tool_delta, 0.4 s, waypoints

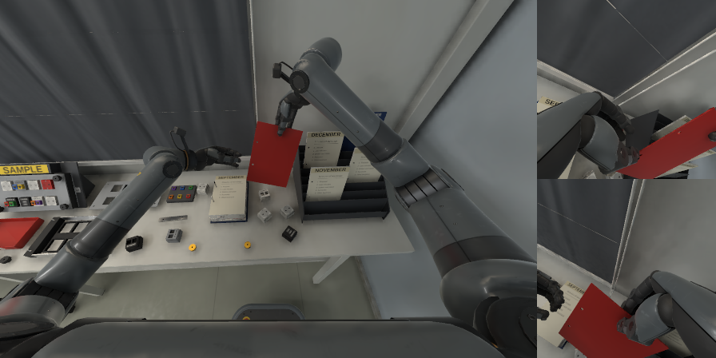R 37 340 480, -26 91 -32, -10 30 95, 0, tips 17 40 123, 24 53 124, 6 51 124, -13 50 120. L -108 422 439, 97 25 -2, 10 -46 -88, 19, tips 17 -29 124, 25 -64 125, 6 -65 125, -14 -65 121. Base. Head 0 50. Camera 721, 0 77 64, 100 0 0

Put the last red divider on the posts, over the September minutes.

R506499534504502500501t504530485i499483491m500493497r500498499 L503502503501500502501t500500500i500499500m500500500r500500500
